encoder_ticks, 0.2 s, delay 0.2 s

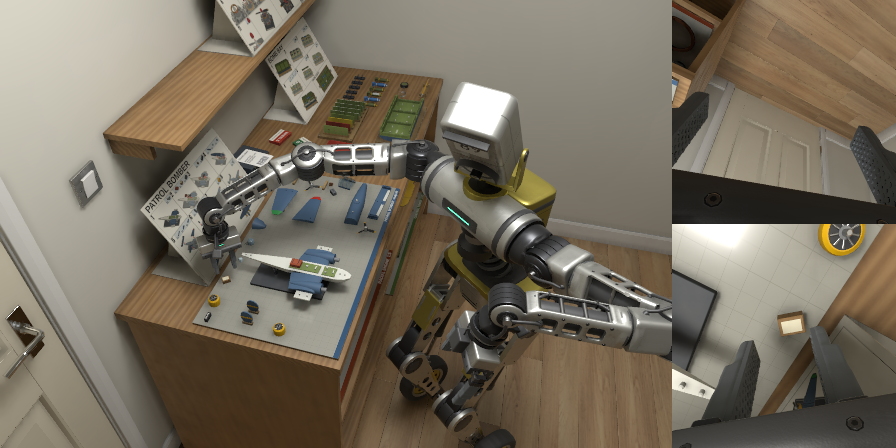R joints 90 39 -113 39 -72 77 -84, 572 -424 72, -1 0 -100, 99 -14 -1, 40. L joints -9 106 28 128 110 -75 15, 359 282 271, 29 -17 -94, 50 86 0, 110. Torso joints 395. Base. Camera 854 702 1228, -37 -64 -67, -85 53 -3
3076,2491,767,2492,1230,2923,1093,40,1950,3257,2368,3508,3294,1192,2216,110,395,0,0,2048

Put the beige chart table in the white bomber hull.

3055,2468,774,2437,1238,2917,1079,40,1950,3257,2368,3508,3294,1192,2215,110,395,0,0,2048
